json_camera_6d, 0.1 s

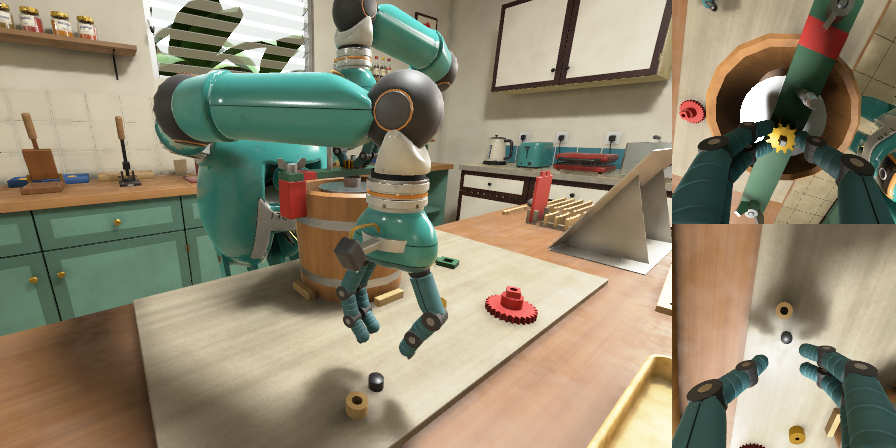R 57 123 353, -2 96 28, -78 -19 60, 33, tips 0 -26 146, 12 24 147, -12 25 147. L 31 -120 576, 0 96 29, -80 -17 58, 20, tips 0 19 145, 12 -18 146, -12 -18 146. Base. Camera 296, 0 -96 -28
{"right": {"position": [0.057, 0.123, 0.353], "rotation": [-0.624, 0.209, -0.753, -0.781, -0.187, 0.596], "gripper": 0.033, "thumb": [0.000, -0.026, 0.146], "index": [0.012, 0.024, 0.147], "middle": [-0.012, 0.025, 0.147]}, "left": {"position": [0.031, -0.120, 0.576], "rotation": [-0.600, 0.232, -0.765, -0.800, -0.170, 0.576], "gripper": 0.020, "thumb": [0.000, 0.019, 0.145], "index": [0.012, -0.018, 0.146], "middle": [-0.012, -0.018, 0.146]}, "base": [0.000, 0.000, 0.000]}

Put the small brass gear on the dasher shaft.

{"right": {"position": [0.057, 0.123, 0.354], "rotation": [-0.624, 0.209, -0.753, -0.781, -0.186, 0.596], "gripper": 0.033, "thumb": [0.000, -0.026, 0.146], "index": [0.012, 0.025, 0.147], "middle": [-0.012, 0.025, 0.147]}, "left": {"position": [0.031, -0.121, 0.576], "rotation": [-0.600, 0.232, -0.766, -0.800, -0.170, 0.575], "gripper": 0.020, "thumb": [0.000, 0.020, 0.145], "index": [0.012, -0.019, 0.146], "middle": [-0.012, -0.019, 0.146]}, "base": [0.000, 0.000, 0.000]}
